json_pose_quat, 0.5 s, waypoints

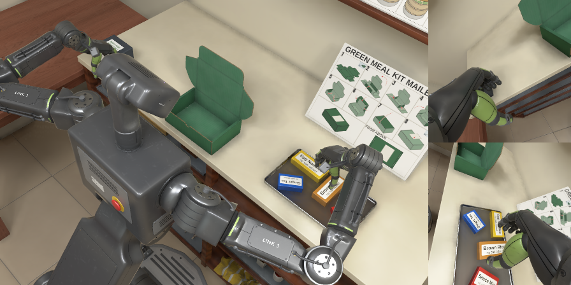R 468 -341 997, 0 0 -100, 50 86 0, 69, tips 15 5 124, 21 89 125, 4 89 125, -12 90 121, -27 89 109. L 281 473 1002, 0 -1 -100, -100 -5 0, 70, tips 15 -4 125, 21 -89 125, 4 -89 125, -13 -89 122, -27 -88 110. Base. Camera -383 -636 2084, 49 43 -76, 70 -72 5
{"right": {"position": [0.468, -0.341, 0.997], "rotation": [0.001, -0.261, -0.965, -0.001], "gripper": 0.069, "thumb": [0.015, 0.005, 0.124], "index": [0.021, 0.089, 0.125], "middle": [0.004, 0.089, 0.125], "ring": [-0.012, 0.090, 0.121], "little": [-0.027, 0.089, 0.109]}, "left": {"position": [0.281, 0.473, 1.002], "rotation": [0.004, 0.725, -0.689, 0.001], "gripper": 0.070, "thumb": [0.015, -0.004, 0.125], "index": [0.021, -0.089, 0.125], "middle": [0.004, -0.089, 0.125], "ring": [-0.013, -0.089, 0.122], "little": [-0.027, -0.088, 0.110]}, "base": [0.000, 0.000, 0.000]}

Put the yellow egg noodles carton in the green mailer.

{"right": {"position": [0.466, -0.339, 0.999], "rotation": [-0.002, -0.261, -0.965, 0.001], "little": [-0.028, 0.091, 0.108]}, "left": {"position": [0.279, 0.476, 1.001], "rotation": [0.004, 0.725, -0.689, 0.004], "index": [0.021, -0.090, 0.125], "ring": [-0.013, -0.090, 0.122], "little": [-0.028, -0.091, 0.108]}, "base": [-0.001, 0.001, 0.000]}
